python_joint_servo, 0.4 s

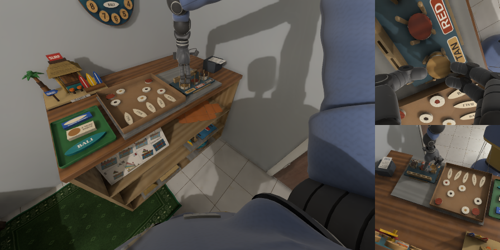R joints 128 25 -128 96 -66 31 -22, 816 -158 80, 1 0 -100, -100 3 -1, 38, tips 0 -31 159, 15 33 161, -15 27 158. Torso joints 461. Base. Camera 133 -22 455, 65 -15 -74, -23 -97 0
arm.servo_j([2.238, 0.433, -2.237, 1.674, -1.155, 0.548, -0.382])
arm.gripper.move(0.038)
arm.move_thumb(0.000, -0.031, 0.159)
arm.move_index(0.015, 0.033, 0.161)
arm.move_middle(-0.015, 0.027, 0.158)
torso.move(0.461)
base.move(0.000, 0.000, 0.000)

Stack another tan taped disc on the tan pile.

arm.servo_j([2.191, 0.449, -2.205, 1.680, -1.172, 0.501, -0.381])
arm.gripper.move(0.023)
arm.move_thumb(0.000, -0.025, 0.157)
arm.move_index(0.015, 0.025, 0.158)
arm.move_middle(-0.015, 0.027, 0.159)
